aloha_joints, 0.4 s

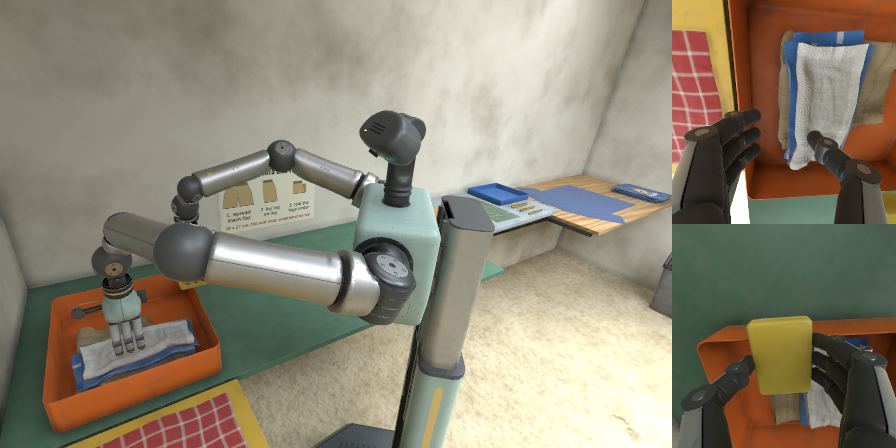R joints 111 6 -130 63 -65 35 15, 664 -106 171, 0 1 -100, -68 74 1, 60, tips 0 -41 145, 23 37 146, 0 37 146, -23 37 146. L joints 108 22 -121 69 -67 24 -92, 672 194 166, 6 -7 -100, 64 -77 9, 53, tips 0 36 145, 23 -35 147, 0 -35 147, -23 -35 147. Torso joints 726. Base. Camera 100 819 830, 11 -90 -42, -99 -15 7
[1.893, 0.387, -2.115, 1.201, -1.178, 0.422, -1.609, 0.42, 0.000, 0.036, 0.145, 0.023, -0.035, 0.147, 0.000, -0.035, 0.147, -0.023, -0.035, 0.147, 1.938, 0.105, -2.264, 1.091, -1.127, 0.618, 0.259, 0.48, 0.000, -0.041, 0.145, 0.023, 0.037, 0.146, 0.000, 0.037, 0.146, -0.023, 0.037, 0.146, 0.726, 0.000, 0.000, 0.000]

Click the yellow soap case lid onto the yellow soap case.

[1.893, 0.388, -2.114, 1.204, -1.178, 0.421, -1.607, 0.43, 0.000, 0.036, 0.145, 0.023, -0.034, 0.147, 0.000, -0.035, 0.147, -0.023, -0.034, 0.147, 1.939, 0.107, -2.263, 1.094, -1.127, 0.617, 0.260, 0.36, 0.000, -0.014, 0.139, 0.023, 0.024, 0.145, 0.000, 0.023, 0.143, -0.023, 0.023, 0.144, 0.726, 0.017, 0.000, -0.001]
